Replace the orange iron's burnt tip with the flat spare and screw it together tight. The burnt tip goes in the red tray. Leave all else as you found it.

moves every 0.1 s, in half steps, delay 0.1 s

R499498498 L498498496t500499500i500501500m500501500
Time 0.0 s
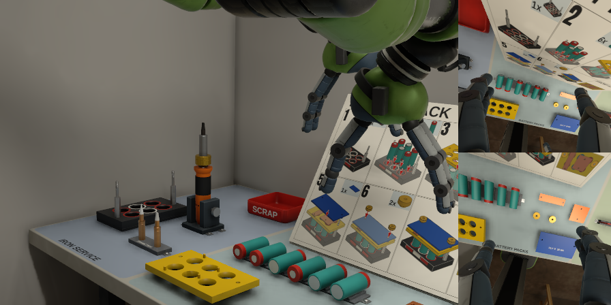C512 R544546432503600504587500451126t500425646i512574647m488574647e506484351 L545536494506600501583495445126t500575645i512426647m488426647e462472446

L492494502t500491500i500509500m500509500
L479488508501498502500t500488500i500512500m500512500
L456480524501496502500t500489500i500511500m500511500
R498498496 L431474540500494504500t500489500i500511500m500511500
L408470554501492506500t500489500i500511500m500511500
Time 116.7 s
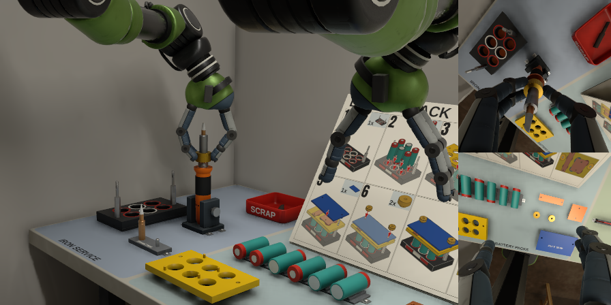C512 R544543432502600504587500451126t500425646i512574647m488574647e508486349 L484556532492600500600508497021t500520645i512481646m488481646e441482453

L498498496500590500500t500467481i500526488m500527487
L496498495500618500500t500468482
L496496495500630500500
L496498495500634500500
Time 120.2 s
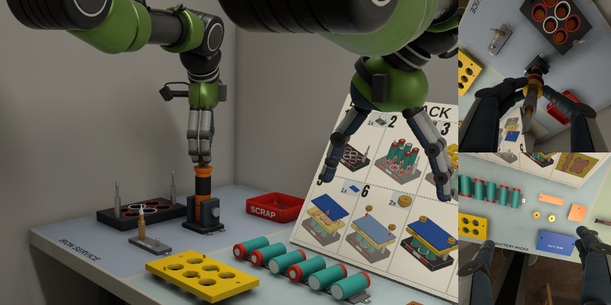C512 R544543432503600504587500451126t500425646i512574647m488574647e508486349 L483556533499600492516508598019t500518644i512482646m488482646e442486444

L498498496500444500500t500503500i500497500m500497500
L498498496500404500500i500497500m500497500
L496498497500374500500i500497500
L496498497500362500500t500501499
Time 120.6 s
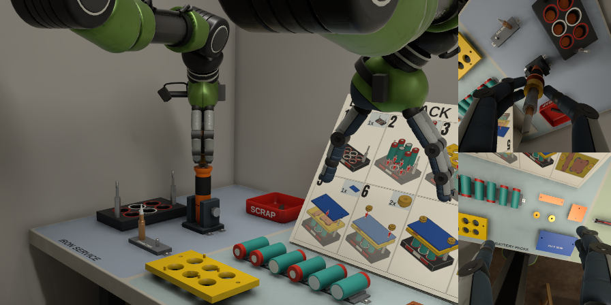C512 R544543432503600504587500451126t500425646i512574647m488574647e508486349 L483556533501600491489509599027t500522644i512479646m488478646e444485445

L497496499501358502500i500499500
L498496496501358502500
L498496496501358502500t500501501i500499500m500499500
L498496496501360502500t500502501i500498500m500498500
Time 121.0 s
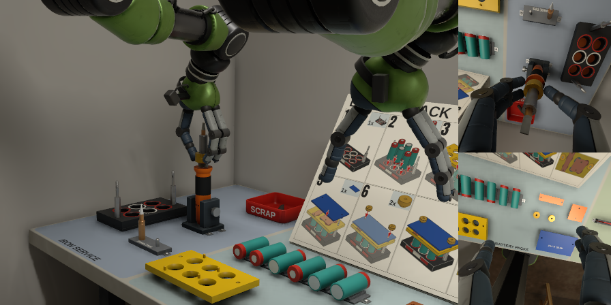C512 R544543432503600504587500451126t500425646i512574647m488574647e508486349 L483556533507600494421509561029t500523643i512477646m488477646e450481452

L498496496501360502500t500502501
L497496495498360501500t500502501m500498500
L499496494498358501500t500502501i500499500
L499496494498358501500
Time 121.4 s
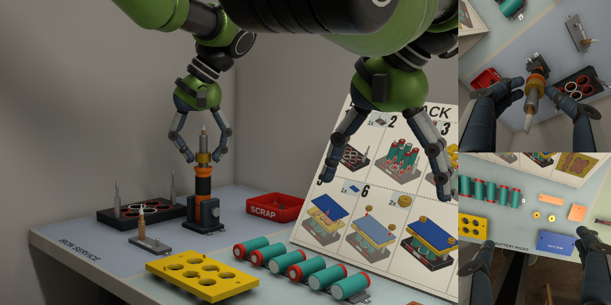C512 R544543432502600504587500451126t500425646i512574647m488574647e508486349 L483557533509600502402509484033t500525644i512475646m488475646e455473462

L499496494498358501500i500499501
L499496494500358500500
L497496495500358500500
L500494496500360500500
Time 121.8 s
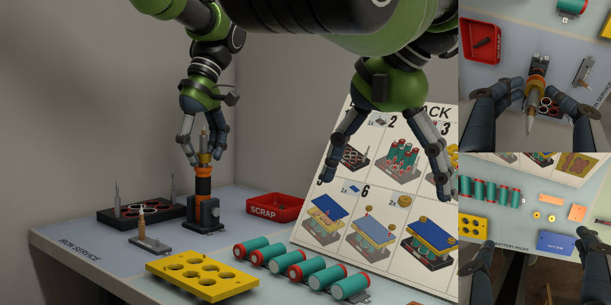C512 R544543432502600504587500451126t500425646i512574647m488574647e508486349 L483557532505600507445509417035t500527645i512474647m488474646e455466471

L500496496499360498500
L501496497499360498500
L500498496499358498500
L501496497499358498500
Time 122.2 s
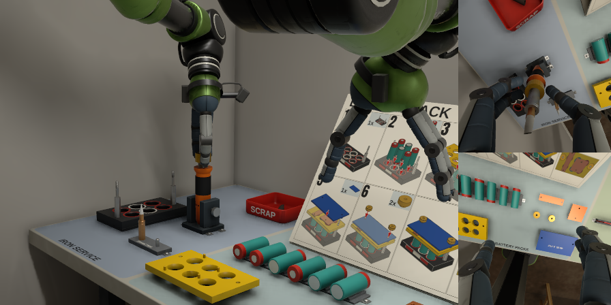C512 R544543432502600504587500451126t500425646i512574647m488574647e508486349 L483556532499600509513509401035t500527645i512474647m488474646e449469469

L500498496499358498500
L501496497499358498500
L501498497499358498500
L501498497499358498500
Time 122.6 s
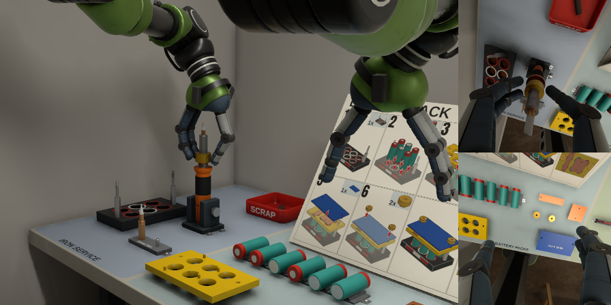C512 R544543432502600504587500451126t500425646i512574647m488574647e508486349 L483556533492600504587509451035t500527645i512474647m488474646e443478460

L499498498502360499500
L499496498502364499500
L500496500502382499500
L502496499502406499500
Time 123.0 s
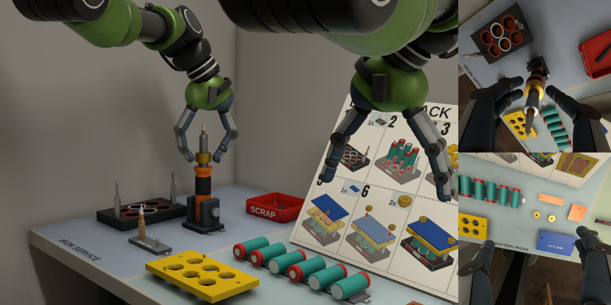C512 R544543432502600504587500451126t500425646i512574647m488574647e508486349 L483556533491600497595509530035t500527645i512474647m488474646e440484450

L502498499502442499500
L501498497
hold
hold
